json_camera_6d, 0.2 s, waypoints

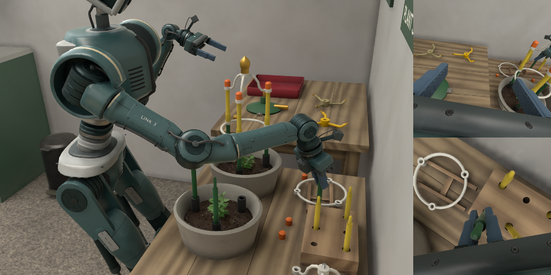R 333 131 1168, 38 76 53, 44 36 -82, 13. L 43 -329 1560, 89 43 -17, -38 48 -79, 110. Base. Camera 776, -4 -91 -42
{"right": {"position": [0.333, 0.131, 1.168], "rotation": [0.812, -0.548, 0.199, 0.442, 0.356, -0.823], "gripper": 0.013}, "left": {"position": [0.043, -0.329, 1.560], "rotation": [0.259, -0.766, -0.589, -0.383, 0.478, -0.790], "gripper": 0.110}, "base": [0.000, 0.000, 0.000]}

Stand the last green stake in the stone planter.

{"right": {"position": [0.325, 0.104, 1.156], "rotation": [0.813, -0.548, 0.194, 0.438, 0.360, -0.824], "gripper": 0.000}, "left": {"position": [0.043, -0.329, 1.560], "rotation": [0.259, -0.766, -0.589, -0.383, 0.478, -0.790], "gripper": 0.110}, "base": [0.000, 0.000, 0.000]}
